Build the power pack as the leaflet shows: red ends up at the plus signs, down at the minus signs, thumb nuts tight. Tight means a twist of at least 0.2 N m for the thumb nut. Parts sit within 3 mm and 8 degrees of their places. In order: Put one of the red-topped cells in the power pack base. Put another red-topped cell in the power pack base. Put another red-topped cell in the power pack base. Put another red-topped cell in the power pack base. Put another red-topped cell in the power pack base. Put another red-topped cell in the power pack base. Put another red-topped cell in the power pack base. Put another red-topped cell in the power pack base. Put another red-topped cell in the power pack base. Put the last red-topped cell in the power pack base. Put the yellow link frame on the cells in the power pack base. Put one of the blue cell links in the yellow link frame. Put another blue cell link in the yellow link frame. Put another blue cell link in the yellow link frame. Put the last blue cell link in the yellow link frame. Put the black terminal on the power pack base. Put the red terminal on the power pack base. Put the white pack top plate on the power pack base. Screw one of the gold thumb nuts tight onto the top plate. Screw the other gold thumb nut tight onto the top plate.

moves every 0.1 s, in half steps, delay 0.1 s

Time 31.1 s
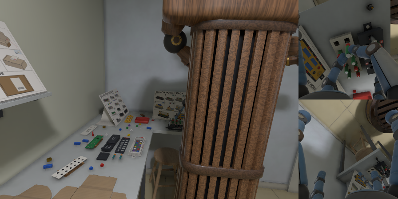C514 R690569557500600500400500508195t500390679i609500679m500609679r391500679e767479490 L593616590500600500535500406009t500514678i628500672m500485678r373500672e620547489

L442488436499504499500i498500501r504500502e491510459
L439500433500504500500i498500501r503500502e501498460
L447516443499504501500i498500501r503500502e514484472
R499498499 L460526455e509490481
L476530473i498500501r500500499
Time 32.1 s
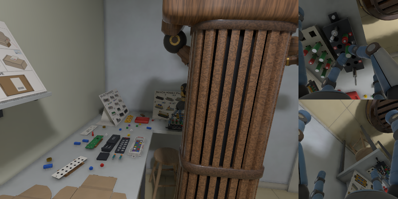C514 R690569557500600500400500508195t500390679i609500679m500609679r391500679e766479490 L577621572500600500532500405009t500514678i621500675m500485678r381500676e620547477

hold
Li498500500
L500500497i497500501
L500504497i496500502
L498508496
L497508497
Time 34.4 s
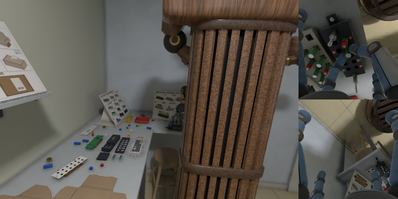C514 R690569557500600500400500508195t500390679i609500679m500609679r391500679e766479490 L578626572500600500532500405013t500516678i615500677m500483678r384500677e619548476

L494468503t500501500i509500496r491500496
L483468522500494500500t500501501i517500491m500499501r483500491
L468474544500488500500t500504501i517500490m500496501r483500490
L452486564500484500500t500505501i515500490m500495501r484500489
L444494576500480500500t500504500i513500490r486500489
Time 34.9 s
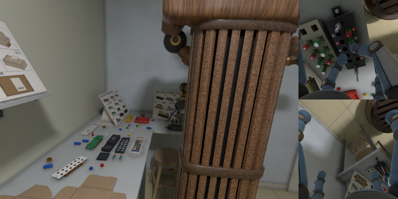C514 R690569556500600500400500508195t500390679i609500679m500609679r391500679e766479490 L574619577500600500536500407018t500519679i630500670m500482678r370500669e620548483

L445500572501480499500i511500491r489500492
L456504560501484499500
L469508540503490500500i504500496r497500498
L483508522503494500500i502500498
L490504507
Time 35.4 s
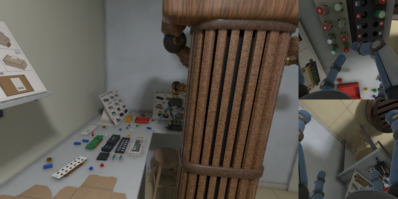C514 R690569557500600500400500508195t500390679i609500679m500609679r391500679e767479490 L562620594500600499550499414025t500523679i645500659m500478679r354500658e615549505

L496502502
hold
hold
L500512497
L500526497
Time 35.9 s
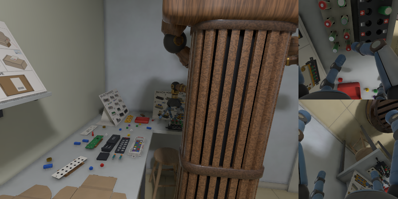C514 R690569556500600500400500508195t500390679i609500679m500609679r391500679e767479490 L561621595500600500551500414025t500523679i645500658m500478679r355500658e614549506

L498528496
L497520497
L499512499
L499506499
hold
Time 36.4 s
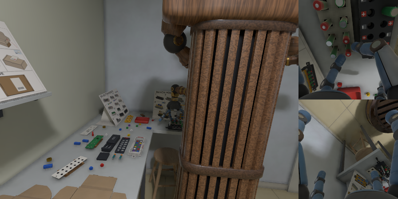C514 R690569557500600500400500508195t500390679i609500679m500609679r391500679e767479490 L561627595500600500551500414025t500523679i645500658m500478679r355500658e613551505

hold
L499498499t500498500m500503500
Lt500492500m500505500
Lt500490500m500506500
Lt500495500m500506500
Lt500497500m500506500
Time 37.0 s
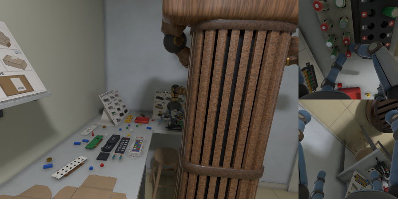C514 R690569557500600500400500508195t500390679i609500679m500609679r391500679e767479490 L561627595500600500551500414014t500516679i645500658m500482679r355500658e613551505

Lt500496498i499500501m500507496
Lt500491495i495500504m500512492r504500503
Lt500488492i492500506m500516489r508500507
Li492500506r510500508
Lt500488493i492500506m501517490r507500505
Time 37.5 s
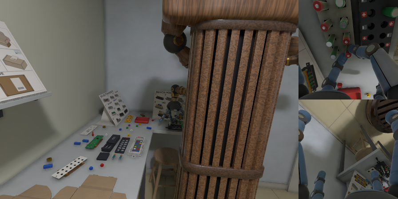C514 R690569557500600500400500508195t500390679i609500679m500609679r391500679e767479490 L561627595500600500551500414009t500513678i641500661m500485678r361500664e613551505

Li492500505r506500504
Li492500505r506500504
L499496499i492500505r507500504
L499484499
L497470497i494500504r505500503
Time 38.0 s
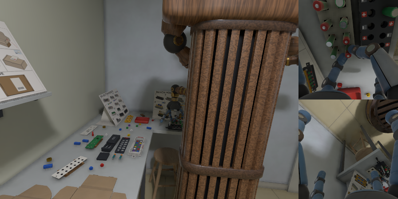C514 R690569557500600500400500508195t500390679i609500679m500609679r391500679e767479490 L561627595500600500551500414008t500513678i629500669m500485678r372500671e613551505

L498468496i494500504r505500503
L502474491i493500504
L509482473i493500504
L516488453500502500500
L524494435500504500500
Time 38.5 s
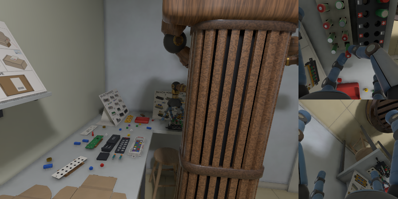C514 R690569557500600500400500508195t500390679i609500679m500609679r391500679e767479490 L562620593500600500551500414008t500513678i619500675m500485678r379500675e615549503

L529498427499504501500e522488428
L527498432499504501500
L522500444
L514502461499502499500
L509504476
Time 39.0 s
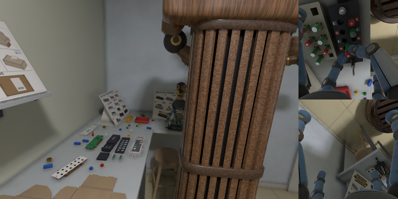C514 R690569556500600500400500508195t500390679i609500679m500609679r391500679e767479490 L570619576500600501548501412008t500513678i617500677m500485678r379500675e620547484

L504502487
hold
hold
hold
hold
L498500496
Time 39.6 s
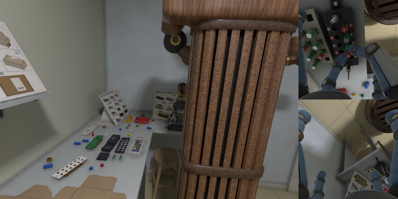C514 R690569557500600500400500508195t500390679i609500679m500609679r391500679e766479490 L571620573500600500548500412008t500513678i617500677m500485678r379500675e621546481

L498502496
L500506497
L499510499
L497510497
L497510497
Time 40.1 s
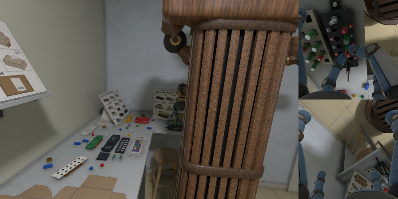C514 R690569556500600500400500508195t500390679i609500679m500609679r391500679e767479490 L571622572500600500548500412008t500513678i617500677m500485678r379500675e621546481

L499510499
L499510499
L499508499
L499508499
L497510497
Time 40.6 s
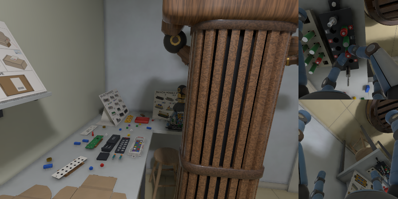C514 R690569557500600500400500508195t500390679i609500679m500609679r391500679e767479490 L571625572500600500548500412008t500513678i617500677m500485678r379500675e620547481

L497508497
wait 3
Lt500494497i499500500m500508496
Lt500499500i500499500m500501500
Lt500501500i501500500m500499500
Lt500501499i501500500m500499499
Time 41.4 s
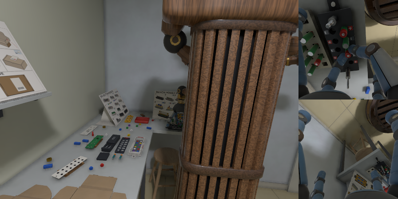C514 R690569557500600500400500508195t500390679i609500679m500609679r391500679e767479490 L571626572500600500548500412010t500514679i616500677m500484679r379500675e620547481

Lt500502499m500498499
L499496499
L499484499
L496472502t500502500i510500494r491500494
L492468517500502500500t500502501i517500490r486500491
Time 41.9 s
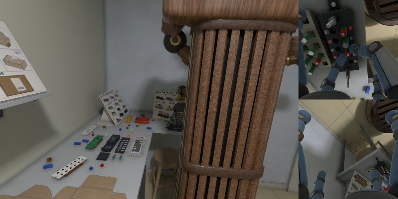C514 R690569557500600500400500508195t500390679i609500679m500609679r391500679e767479490 L571625572500600500548500412015t500516678i617500677m500482678r379500675e620547481

L489474536500504500500t500505501i522500486m500497501r481500487
L481484562500508500500t500505501i517500488m500496501r485500489
L475490580500510500500i511500491r490500492
L473496586500510500500i506500495r494500495
L474500582500510500500i504500497
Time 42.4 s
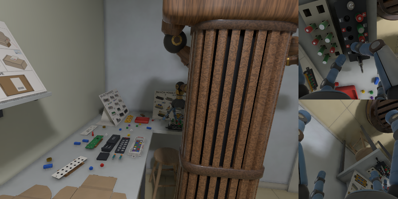C514 R690569557500600500400500508195t500390679i609500679m500609679r391500679e766479490 L568619585500600500543500410024t500522679i642500661m500478679r358500661e617549494

L478502569501510499500
L483504555503508497500
L487506537
L493508523503502500500
L496504510
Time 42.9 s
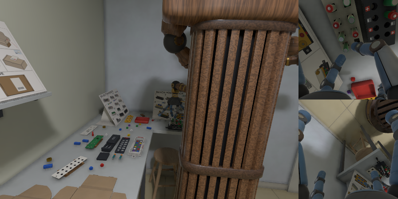C514 R690569557500600500400500508195t500390679i609500679m500609679r391500679e767479490 L562620603500600499536499407025t500523679i646500658m500478679r354500658e611551511

hold
hold
hold
L497514497
L497526497
